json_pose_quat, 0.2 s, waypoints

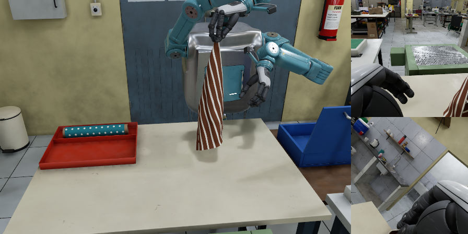R 555 -134 462, 16 -39 -91, 34 -84 42, 0, tips 14 41 125, 21 49 125, 5 51 125. L 526 -4 226, 14 -64 -75, -97 -24 2, 54, tips 15 -13 124, 21 -81 125, 4 -82 125. Base. Camera 1532 -347 685, -89 6 -46, 8 100 -2
{"right": {"position": [0.555, -0.134, 0.462], "rotation": [0.212, 0.958, 0.188, 0.041], "gripper": 0.000, "thumb": [0.014, 0.041, 0.125], "index": [0.021, 0.049, 0.125], "middle": [0.005, 0.051, 0.125]}, "left": {"position": [0.526, -0.004, 0.226], "rotation": [0.224, 0.738, -0.575, 0.272], "gripper": 0.054, "thumb": [0.015, -0.013, 0.124], "index": [0.021, -0.081, 0.125], "middle": [0.004, -0.082, 0.125]}, "base": [0.000, 0.000, 0.000]}

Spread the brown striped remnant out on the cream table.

{"right": {"thumb": [0.020, 0.076, 0.107], "index": [0.018, 0.026, 0.113], "middle": [0.005, 0.040, 0.120]}, "left": {"position": [0.522, -0.019, 0.217], "rotation": [0.195, 0.784, -0.518, 0.279], "thumb": [0.015, -0.012, 0.124], "index": [0.021, -0.082, 0.125]}}
